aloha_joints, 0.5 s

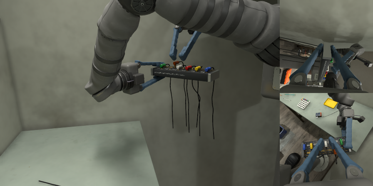R joints 157 -15 -130 102 33 37 -91, 327 271 313, -9 64 -77, 99 14 0, 18. L joints -44 122 2 102 -118 -100 163, 413 266 253, -6 -100 4, 2 3 100, 24. Camera -161 899 417, 71 -65 -28, -69 -73 -5
[-0.774, 2.128, 0.034, 1.776, -2.061, -1.743, 2.846, 0.19, 2.748, -0.260, -2.267, 1.776, 0.575, 0.643, -1.583, 0.15]

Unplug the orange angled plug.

[-0.717, 2.140, 0.031, 1.787, -2.046, -1.738, 2.898, 0.00, 2.747, -0.259, -2.267, 1.776, 0.575, 0.643, -1.584, 0.14]
